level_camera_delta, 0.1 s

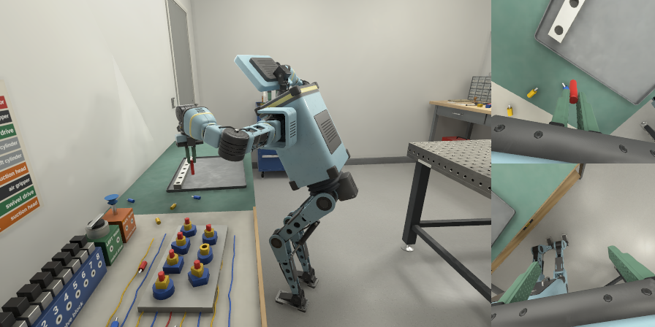R 178 197 1790, 0 100 0, 49 0 87, 110. L -253 366 1115, 0 100 0, 92 0 40, 13. Base. Camera 528, -1 33 94, 100 4 0

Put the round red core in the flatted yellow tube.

R500500500 L516500431500499500487 B500500500
